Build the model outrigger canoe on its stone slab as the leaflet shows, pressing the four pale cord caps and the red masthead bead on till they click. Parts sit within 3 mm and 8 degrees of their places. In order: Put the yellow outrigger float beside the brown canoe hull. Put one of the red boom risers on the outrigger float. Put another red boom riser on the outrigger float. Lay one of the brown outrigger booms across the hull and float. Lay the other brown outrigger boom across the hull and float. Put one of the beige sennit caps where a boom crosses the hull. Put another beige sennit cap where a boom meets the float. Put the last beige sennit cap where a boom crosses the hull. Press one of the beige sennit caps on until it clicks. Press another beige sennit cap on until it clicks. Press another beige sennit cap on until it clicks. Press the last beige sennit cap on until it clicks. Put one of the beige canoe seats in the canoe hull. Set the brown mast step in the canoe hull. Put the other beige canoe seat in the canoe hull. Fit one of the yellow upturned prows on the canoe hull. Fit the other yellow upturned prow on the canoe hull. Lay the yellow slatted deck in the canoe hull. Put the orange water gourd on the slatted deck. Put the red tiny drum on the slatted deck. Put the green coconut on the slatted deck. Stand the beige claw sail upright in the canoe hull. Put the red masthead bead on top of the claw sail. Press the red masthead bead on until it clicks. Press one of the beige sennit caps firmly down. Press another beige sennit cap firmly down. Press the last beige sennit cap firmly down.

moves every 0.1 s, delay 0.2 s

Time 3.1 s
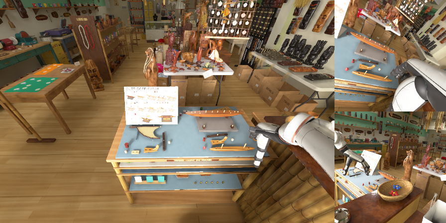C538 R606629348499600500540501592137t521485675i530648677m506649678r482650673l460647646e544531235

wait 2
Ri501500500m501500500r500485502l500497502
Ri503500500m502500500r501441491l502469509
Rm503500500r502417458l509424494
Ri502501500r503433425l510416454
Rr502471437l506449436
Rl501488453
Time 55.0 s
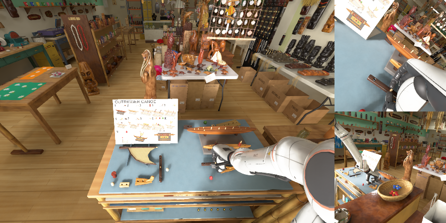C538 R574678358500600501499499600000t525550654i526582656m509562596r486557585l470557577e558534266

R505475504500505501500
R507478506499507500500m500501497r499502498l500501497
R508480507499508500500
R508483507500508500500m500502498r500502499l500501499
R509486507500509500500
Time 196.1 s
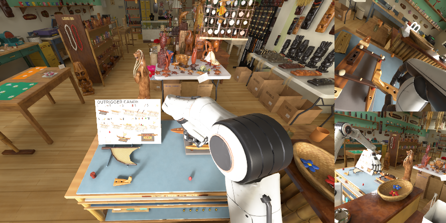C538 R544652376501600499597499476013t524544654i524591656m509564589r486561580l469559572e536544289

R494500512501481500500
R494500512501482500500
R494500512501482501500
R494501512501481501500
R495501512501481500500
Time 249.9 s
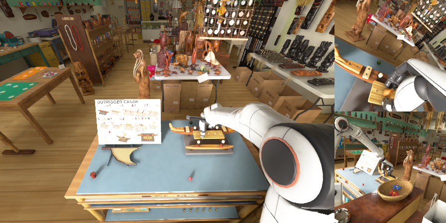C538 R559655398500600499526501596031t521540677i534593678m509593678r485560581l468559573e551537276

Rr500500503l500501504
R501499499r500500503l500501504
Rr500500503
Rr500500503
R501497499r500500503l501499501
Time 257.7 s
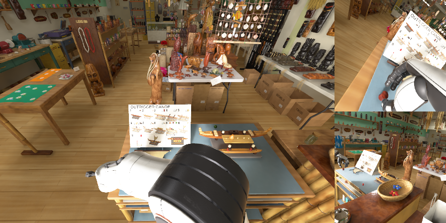C538 R453680346500600500518500598036t521538677i534595678m509595678r486557594l470555584e512543270

R501504499
R501510499
R501516499
R501518500
R501515500
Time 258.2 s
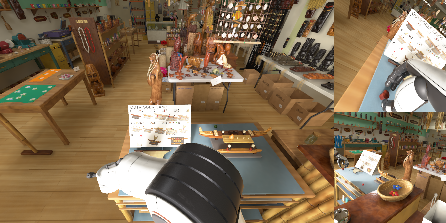C538 R453683346500600500518500598036t521538677i534595678m509595678r486557594l470555584e511544270

R500509500
R501504499
hold
hold
R501500500
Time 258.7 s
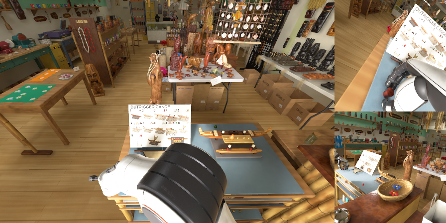C538 R453689346500600500518500598035t521538676i534595678m509595678r486557594l470555584e508547273

Rt500502500i500497500m500497500
Rt500504500i500495500m500495500
Rm500495500
Rt500505500i500495500m500495500
R501500500t500506500i500495500m500495500
Rt500506500i500495500m500495500
Rt500508499i500495500m500495500
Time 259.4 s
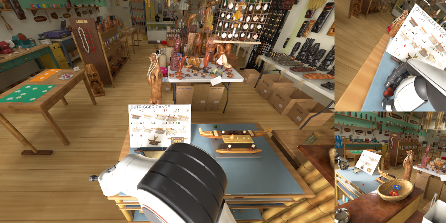C538 R453689346500600500518500598029t521539677i534590678m509590678r486557594l470555584e508547273

Rt500508499i500495500m500495500
Rt500508499i499495500m500495500
Ri499494500m500495500
Rt501505499i499499499m500499499
Rt501509497i499498498m500498498r500501498l501500498
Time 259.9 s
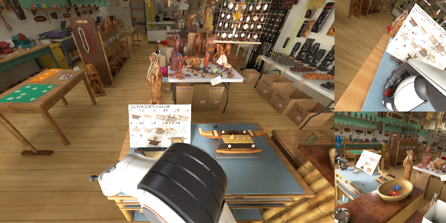C538 R453689346500600499518500598016t521544677i534581678m509582678r486557594l470555584e508547273

R502499500t501512497i499497498m499497498r500500496l501501496
R503493501t501511497r500500496
R506485502t501509498i499495499m500496498r500500496l501501496
R519478505t500508498m500495498r500500496l501501497
R532478509500499500500r500501496l501501497
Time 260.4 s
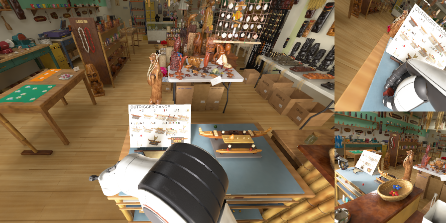C538 R454688346500600500518500598013t521547677i534582678m508582678r486557590l470556581e509546273

R543481514r500501496l500501497
R548486516500498500500
R549489516500498500500r500501496l500501497
R550489515500499500500
R550489515500499500500r500501497l500501497
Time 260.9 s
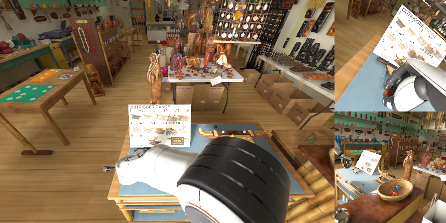C538 R469679351500600500516500599013t521547677i534581678m509581678r486558585l470558576e523539269

R551489516r499502498
R551489516501499499500
R550489516501499499500
R550489516501499499500r500502499
R551489516501499499500
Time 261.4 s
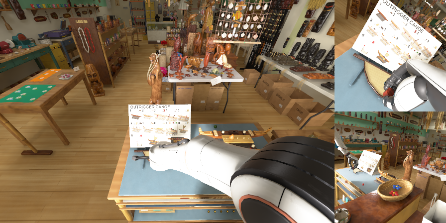C538 R496673360499600499513501599013t521547677i534581678m509581678r486559580l469559573e537534265

R551488516500499499500
R549488515500499499500
R545489514501499499500
R540490512
R537490512501499499500
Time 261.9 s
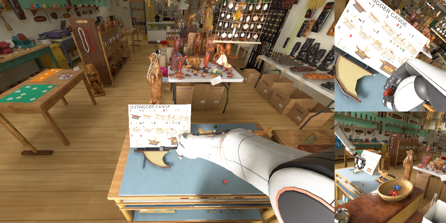C538 R526667369499600499510501600013t521547677i534581678m509581678r486561580l469559572e545533262

R534491511
R532492509
R530492508t499508498
R531492509500499500500
R532492509
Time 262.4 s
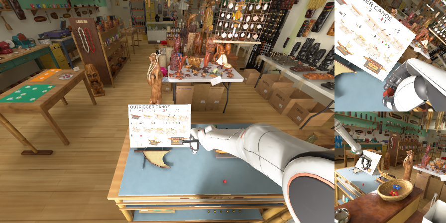C538 R545664375500600500509500600013t521547677i534581678m509581678r486561580l469559572e549533262

R534493510500499499500
R537492511
R544491512501498499500
R549490514
R551489515500499499500
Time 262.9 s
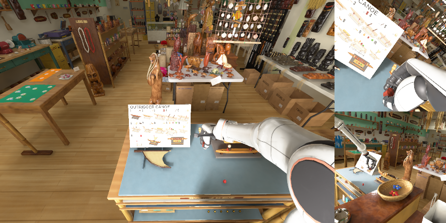C538 R562660381500600499507501600013t520547677i533581678m509581678r486561580l469559572e553534266

R550489515500499499500
R551489515501498499500
R551490515
R550490515500499500500
R549493515500499500500
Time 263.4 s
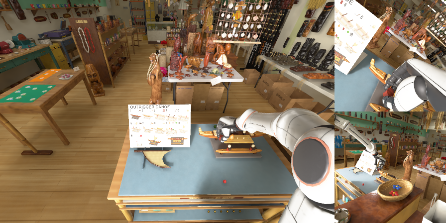C538 R589654389500600500503500600013t520546677i533581678m509581678r486561580l469559572e561537273

R549498515501499499500
R541508512
R532519509501500499500
R521523505
R509519502501500499500
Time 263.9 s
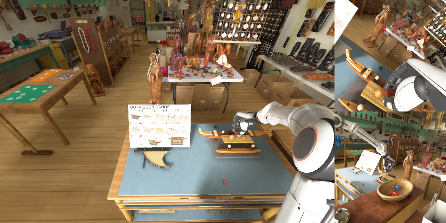C538 R615653397499600500501500600013t520546677i533581678m509581678r486561580l469559572e573544284

R502510500
R499504499
hold
hold
hold
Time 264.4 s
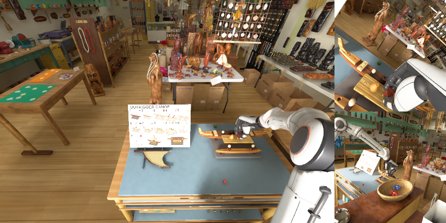C538 R621662399500600500501500600013t520546677i533581678m509581678r486561580l469559572e577548288

hold
hold
R498499498
hold
hold
R500499499
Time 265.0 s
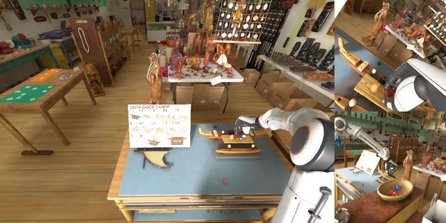C538 R620662399500600500501500600013t520546677i533581678m509581678r486561580l469559572e577548288

R500499499500499501500
hold
R499502500500500500500
R499504501
R499507500
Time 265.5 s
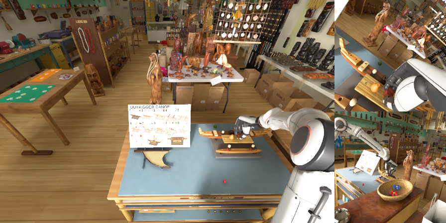C538 R620662399499600500500500600013t520546677i533581678m509581678r486561580l469559572e577548288

R500507499
R499507499
R500506499
hold
hold
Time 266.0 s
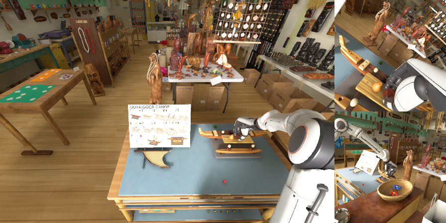C538 R620666399500600500500500600013t520546677i533581678m509581678r486561580l469559572e578550290

hold
Rt500504499i500498499m500498499
R500499499t500501500i500499500m500499500
R500499499500500500500t500499500i500501500m500501500
Rt500498500i500502500m500502500
Rt500498500i500503500m500502500
Rt500497500i500503500m500503500
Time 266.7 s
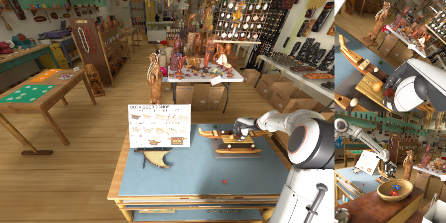C538 R620666399500600500500500600015t520545677i534582678m509582678r486561580l469559572e578550290

Rt500491500i500510500m500509500r500497504l501498504
Rt501489500i500510500m500510500r500496505l500498504
Rt501491500r500497509l501498508
Rt501498500r500499507l501499506
R499498499t500503500r500500506l500500504
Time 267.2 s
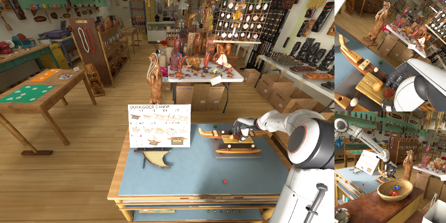C538 R620666399500600500500500600037t521535677i534593678m509593678r486558584l469557576e578550290

R499492499i500501500m500501500l500500502
R500484499t500503500r500500503l500500502
R497479506
R493477517r500500502l501500502
R487484532l501499501
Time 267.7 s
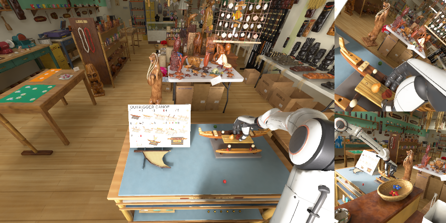C538 R620662399500600500500500600037t521537677i534595678m509595678r486557592l469556583e577549289

R482494544l501499501
R480502550
R480503550
R480506549
R480511547
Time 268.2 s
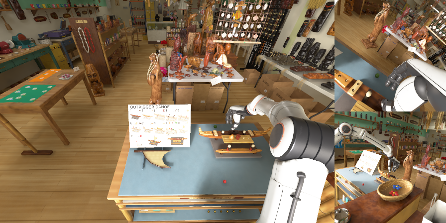C538 R612658420499600499500501600036t521538677i534595678m509595678r486557594l470555584e576555298

R482519542
R486527535
R490534526
R493537517
R496532508
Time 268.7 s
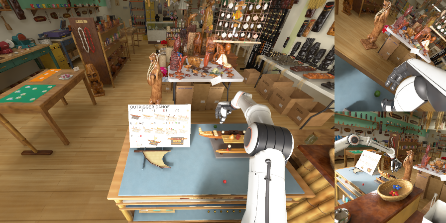C538 R603668443499600498500502600036t521538677i534595678m509595678r486557594l470555584e575575315

R499521502
R501509500
R501503499
hold
hold
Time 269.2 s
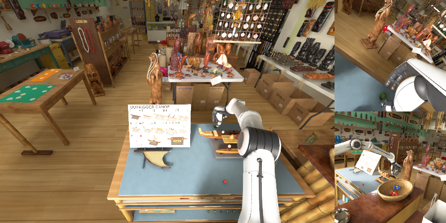C538 R602681447500600499500501600036t521538677i534595678m509595678r486557594l470555584e575585320

hold
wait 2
R501500499
hold
R501499498
hold
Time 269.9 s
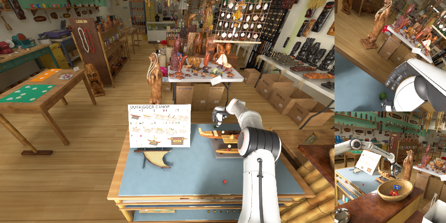C538 R602681447500600500500500600036t521538677i534595678m509595678r486557594l470555584e575585320

hold
R500504499
R500510499
R500515499
R500517499
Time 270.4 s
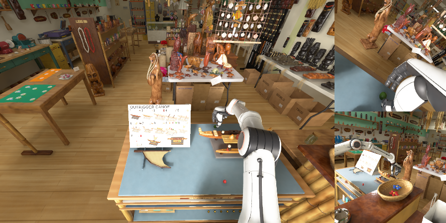C538 R602681447500600500500500600036t521538677i534595678m509595678r486557594l470555584e575585320

R500515498
R500509498
R500502499
hold
hold
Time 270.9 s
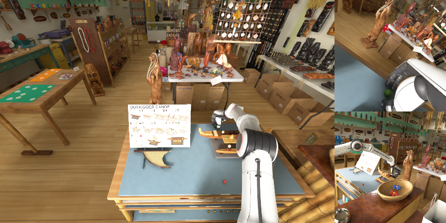C538 R602689447500600500500500600036t521538677i534595678m509595678r486557594l470555584e576589322

Rt500504500i500496500m500496500
Rt500506500i500494500m500494500
Ri500494500m500494500
Rt500506500i500493500m500494500
Rt500506500i500494500m500494500
Rt500507499i500493499m500494499
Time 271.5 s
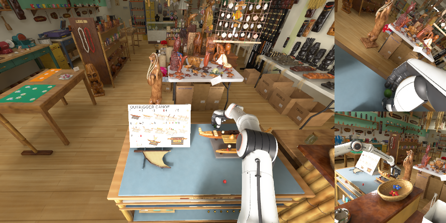C538 R602689447500600500500500600028t521541677i534590678m509591678r486557594l470555584e576589322

Rt500508499i500493499m500494499
Rt500505498i499498499m500498499
Rt501509497i499498499m500498498r500500498l500500498
Rt501513497i499497499m500496498r500500496l501500496
R500498499t501512497r500500496
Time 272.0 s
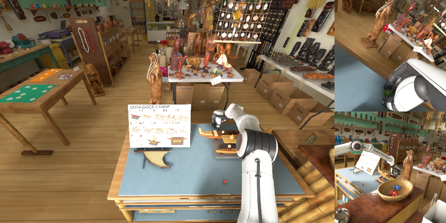C538 R602689447500600500500500600018t521544678i534582678m509584678r486557594l470555584e576589322

R501492499i499495498r500500496l501501496
R501483498t501510498r500500496l501501496
R502471496
R504463492r500501496l500501497
R508460487t501510497i499495499r500501496l500501497
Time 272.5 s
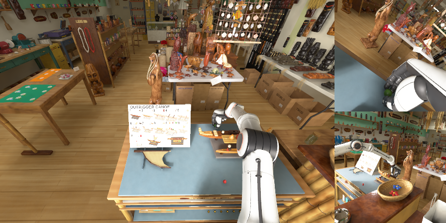C538 R602686447500600500500500600017t521546677i534583678m509585678r486557588l470556578e576587321

R511462481
R515466475r499501496l500501497
R518471469
R522476463
R524481459r500502499l500501499
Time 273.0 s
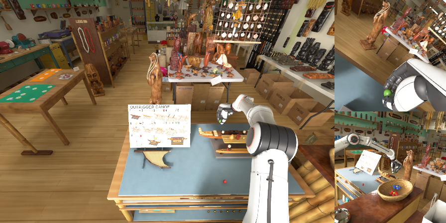C538 R607667439500600501500499600017t521546677i534583678m509584678r486558582l470558574e576572313

R526486456
R527490455
R527493454r499502499
R526495455
R523502460
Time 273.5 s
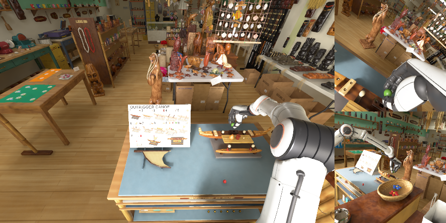C538 R618658420500600501501499600017t521546677i534583678m509584678r486560580l469559572e579557298

R520509467
R512513479
R505512490
R501507497
hold
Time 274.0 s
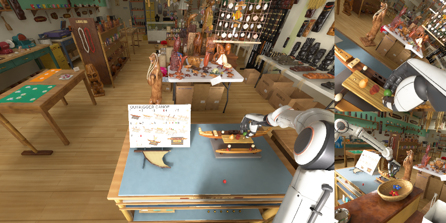C538 R630660399500600501500499600017t521546677i534583678m509584678r485561579l469559572e581551289

hold
hold
hold
R500502499
R500506499
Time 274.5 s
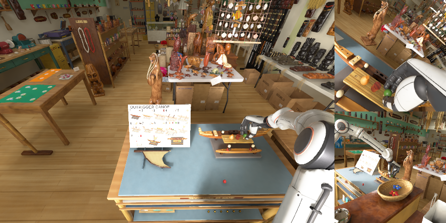C538 R631662398500600500500500600017t521546677i534583678m509584678r485561579l469559572e582551289

R500508499
R500508500
R500506499
R500505499
hold
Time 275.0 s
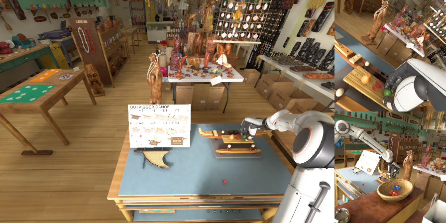C538 R631665399500600500500500600017t521546677i534583678m509584678r485561579l469559572e583553291

hold
R499501499
hold
Rt501507498i499496498m500496498
R500500499t500502500i500499500m500499500
R500499499t500499500i500501500m500501500
Rt500499500i500501500m500501500
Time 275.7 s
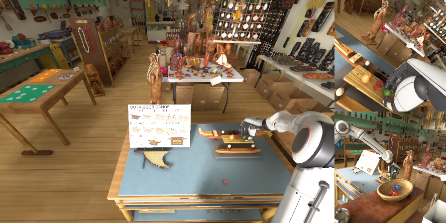C538 R631666399500600500500500600017t521546677i534583678m509584678r485561579l469559572e583553291

Rt500498500i500502500m500502500
Rt500498500i500503500m500503500
Rt500494500i500507500m500506500r500499502l500499502
Rt500491500i500508500m500507500
Rt500491500r500497508l501497507
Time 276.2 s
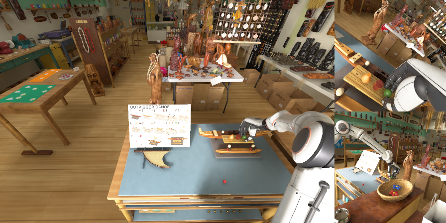C538 R631666399500600500500500600022t521544677i534586678m509587679r485561579l469559572e583553291

Rt500497500r500498505l501498504
R499497499t500502500i499501500r501496506l501498507
R499490499t500504500r500498505l501499506
R500483499
R500481499r500500503
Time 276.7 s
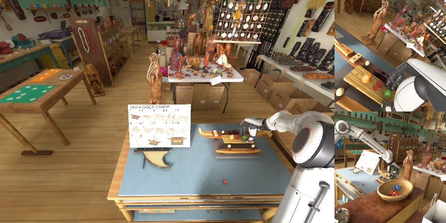C538 R631666398500600500500500600037t521536677i534594678m509594678r486557587l469556579e583553291

R500484499r500501502l500500501
R500491499r500501502
hold
hold
Rm500500499
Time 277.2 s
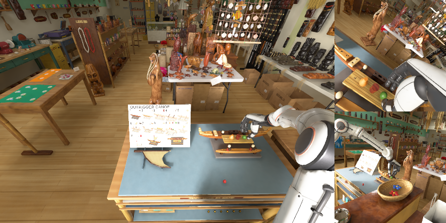C538 R631659398500600500500500600034t521539677i533594678m509594679r486557593l469555584e581551289

Rt500494501i500508502m499495496
Rt500478503i497526504m498478480
Rt500462502i495536502m499468454
Rt501460498i491539496m500478446
Rt500469495i492528494m501493459
Rt500483496i494515496m501499480
Rm501498491
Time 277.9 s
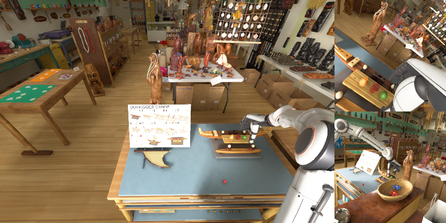C538 R631659398500600500500500600075t521501679i528633681m508562630r486557593l469555584e581551289

Rm501500493
hold
hold
hold
R498490499t500505501i499488502
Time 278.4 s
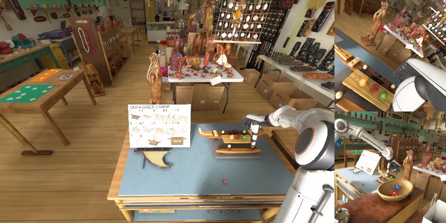C538 R631659398500600500500500600099t521485675i522648676m509562606r486557593l469555584e581551289

R495482499t500510501i499483502
R481478498t500513501i500485501
R465480496500501500500t500513500i500489500
R455484496t500512500i500489500
R451490496499501500500t500512500i500489500
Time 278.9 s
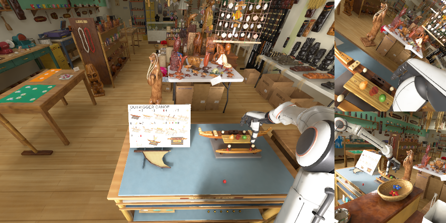C538 R627653398499600500500500600081t521495677i521631678m509562605r486557593l469555584e578548286

R449495496499502501500t500512500i500489500
R449497495499502502500t500511500i500489500
R448498495t500510500i500488500
R447500495500502502500t500510500i500488500
R447501495501503502500t500510500i500494500
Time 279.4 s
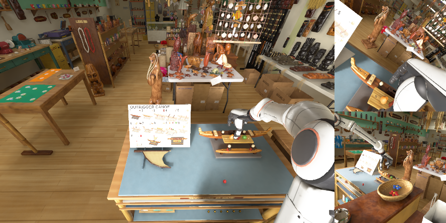C538 R601648397499600500504500600052t521514677i521614678m509562605r486557593l469555584e566540279

R447501495501502502500t500510500i500494500
R446501495502502503500t500499500i500498500
R447501494503502504500t500501500i500493499m500500499r500500499l501500499
R447501493503502504500t500502500i500499500m499500500r500500501l501500500
R446501494503502505500t500506500r500500501
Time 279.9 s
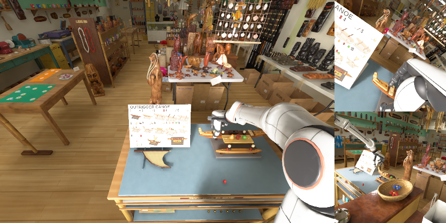C538 R572649395496600502509499600033t521528677i521601678m509562605r486557593l469555584e556536272

R445502494504502506500t500505500m500500501l500500501
R447502494505501507500t500503499i500496499m500500499r500501499l500501500
R447502493505501508500t500502500i499500500m500500501r500501500l500500501
R447501494504501508500i500501500m500500501l501500500
R446501494504500509500m500500501
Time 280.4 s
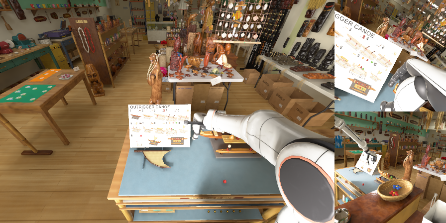C538 R542650393488599509512492599027t521532677i522599678m509562605r486557594l470556585e550534267

R447501494504500509500
R452501495503500509500
R458501496502499508500
R460500496502499508500
R456502495502498510500
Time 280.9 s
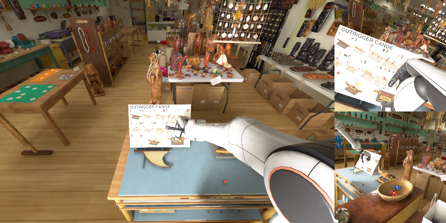C538 R515652392474595517514487598027t521533677i522600678m509561606r486558594l470556585e546534266

R451504494501497511500
R450507494500497511500
R451510495500498511500
R455513496500498510500
R458515496499497509500
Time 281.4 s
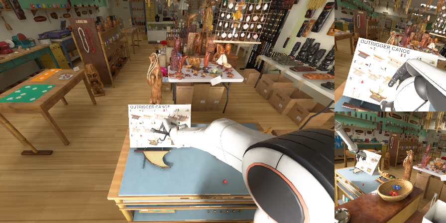C538 R490654390459589518513487598027t521533677i522600678m509561606r486558594l470556585e541536271

R462518497498497508500
R466522497497498507500
R472527498496499506500
R479530499496499505500
R487532499496500504500
